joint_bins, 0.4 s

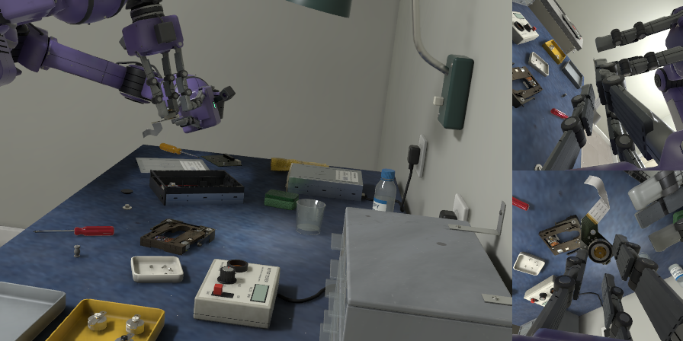R joints -33 110 92 115 93 -95 104, 533 -370 997, 30 -17 -94, 87 46 19, 26. L joints 106 34 -65 79 -14 44 -23, 561 -291 961, -34 -94 5, -33 17 93, 10. Torso joints 257. Camera 455 -1744 1221, 18 95 -24, 98 -16 9

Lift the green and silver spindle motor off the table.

128 130 128 127 128 126 130 0 126 125 129 126 132 128 130 20 128
